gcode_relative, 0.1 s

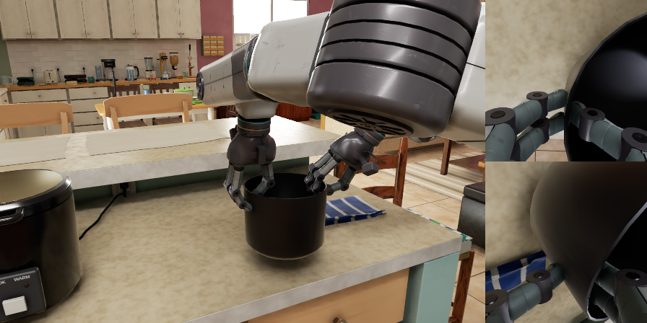R 577 324 1046, 34 47 -81, -1 86 50, 0, tips 0 -9 144, 12 4 145, -12 10 147. L 576 490 1053, 17 0 -98, 0 -100 0, 0, tips 0 8 144, 12 -5 145, -12 -4 146. Camera -46 779 1341, 87 -39 -29, -41 -91 -2

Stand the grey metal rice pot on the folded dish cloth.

T1 G91 G1 X11.1 Y-15.8 Z3.1
T2 G91 G1 X11.1 Y-14.8 Z2.5
